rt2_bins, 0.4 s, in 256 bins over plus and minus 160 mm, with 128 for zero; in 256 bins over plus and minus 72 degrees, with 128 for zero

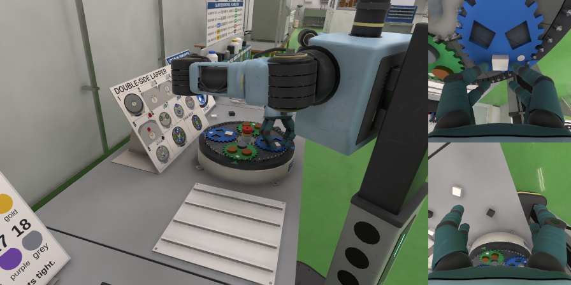R 383 -310 155, 0 0 -100, -99 -11 0, 112, tips 19 -66 131, 19 65 131, -19 65 131, -19 -65 131. L 228 7 93, -30 16 -94, -47 -88 0, 34, tips 19 25 131, 19 -25 131, -19 -25 131, -19 25 131. Base. Camera -222 680 503, 66 -58 -47, -65 -76 3

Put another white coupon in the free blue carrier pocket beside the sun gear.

0 134 128 124 128 128 135 54 128 140 128 128 116 128 128 116 128 128 140 128 132 142 153 128 128 136 178 128 128 128 128 128 128 128 128 128 128 128 128 128 128 128
